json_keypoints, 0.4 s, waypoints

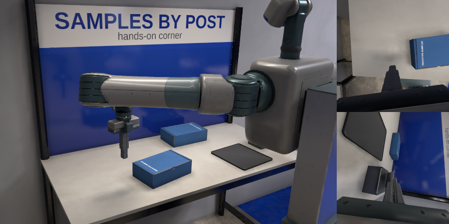R 412 -647 937, 95 19 -23, 24 -5 97, 0. L 588 301 985, 0 0 -100, 1 -100 0, 0. Base. Camera -474 1025 1589, 70 -65 -30, -67 -74 3
{"right": {"points": [297.8, -670.5, 964.7, 409.8, -646.8, 927.3, 414.7, -647.8, 946.8]}, "left": {"points": [587.3, 300.3, 1104.9, 587.8, 290.6, 984.9, 587.6, 310.6, 984.9]}, "base": [0.0, 0.0, 0.000]}

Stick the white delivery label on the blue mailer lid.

{"right": {"points": [333.8, -511.4, 979.2, 444.9, -482.2, 943.0, 449.6, -482.8, 962.5]}, "left": {"points": [587.9, 299.9, 1104.5, 588.4, 288.1, 984.5, 588.2, 312.4, 984.6]}, "base": [-0.1, -0.1, 0.000]}
